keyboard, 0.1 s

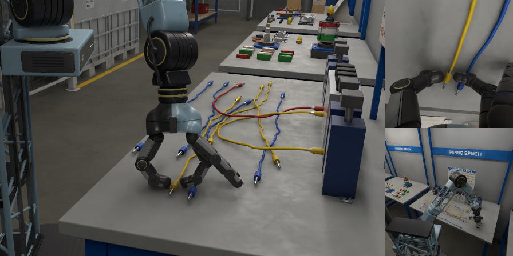R -17 448 910, 7 98 -20, 100 -6 3, 18, tips 0 -22 157, 30 125 157, 0 19 160, -30 124 157. Base. Camera 1293, 1 33 94, 100 -4 0

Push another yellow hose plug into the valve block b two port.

> x9
